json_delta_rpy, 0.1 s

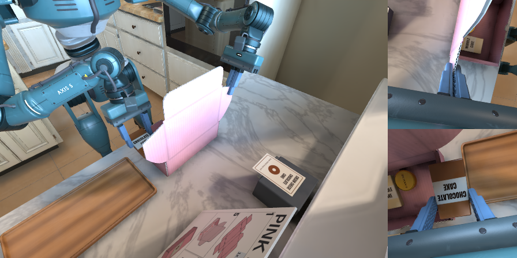R 452 -99 117, 26 1 -97, 1 -100 0, 56. L 544 186 185, -1 -41 -91, -100 0 1, 2. Base. Camera 822 -264 511, -50 52 -69, 72 70 1

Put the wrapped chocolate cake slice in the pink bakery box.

{"right": {"position": {"x": 1.6, "y": 18.1, "z": -4.2}, "rotation": {"roll": 0.1, "pitch": -0.2, "yaw": -0.1}, "grip": 0.49}, "left": {"grip": 0.04}}
